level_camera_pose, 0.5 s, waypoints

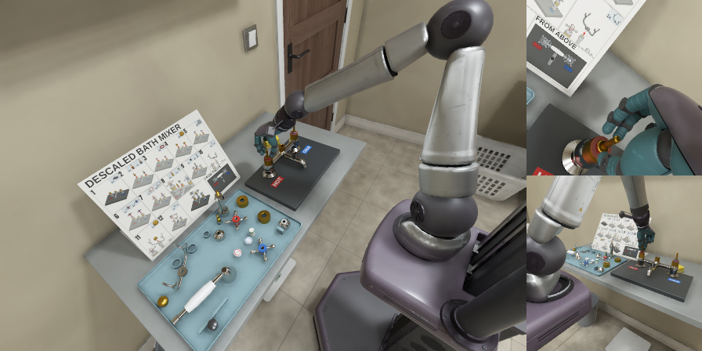R -33 553 667, 0 100 0, -81 0 59, 19, tips 15 30 124, 24 64 125, 6 64 125, -10 40 66, -21 39 60. Base. Camera 1504, -6 71 71, 100 9 0
R492638417500600500419500559019t500500500i500500500m500500500r500500500l500500500 B500500500

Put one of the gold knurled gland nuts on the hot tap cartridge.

R492640417500600500419500559010t500505500i500495500m500495500
